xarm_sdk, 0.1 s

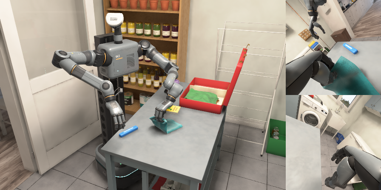R 564 -384 987, -1 -1 -100, 98 -18 0, 56, tips 16 11 124, 27 83 125, 6 83 124, -16 84 121. L 584 -73 900, 0 -13 -99, 1 99 -13, 0, tips 17 -42 121, 25 -59 125, 6 -59 124, -13 -53 121. Base. Camera 1565 -1035 1748, -69 58 -44, 65 76 -2
right.set_servo_cartesian([564.4, -383.8, 986.6, -179.7, 0.6, 79.7])
right.set_gripper_position(498)
right.move_thumb(16.4, 10.5, 123.6)
right.move_index(26.8, 83.0, 124.8)
right.move_middle(5.6, 83.5, 124.5)
right.move_ring(-15.9, 83.6, 121.0)
left.set_servo_cartesian([584.0, -73.4, 900.5, -172.7, 0.0, 179.2])
left.set_gripper_position(3)
left.move_thumb(17.4, -42.3, 120.9)
left.move_index(24.6, -59.4, 124.9)
left.move_middle(5.6, -58.9, 124.2)
left.move_ring(-13.1, -52.8, 121.3)
base.move(0.0, 0.0, 0.0)

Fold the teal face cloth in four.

right.set_servo_cartesian([564.1, -383.2, 986.6, -179.7, 0.6, 79.7])
right.set_gripper_position(497)
right.move_thumb(16.5, 10.4, 123.6)
right.move_index(27.2, 82.5, 124.8)
right.move_middle(5.6, 83.7, 124.5)
right.move_ring(-16.2, 83.3, 121.0)
left.set_servo_cartesian([585.7, -52.0, 908.5, -169.1, 0.1, 178.7])
left.set_gripper_position(0)
left.move_thumb(20.4, -63.8, 110.6)
left.move_index(22.6, -41.3, 117.7)
left.move_middle(5.6, -50.8, 120.5)
left.move_ring(-13.2, -52.7, 121.3)
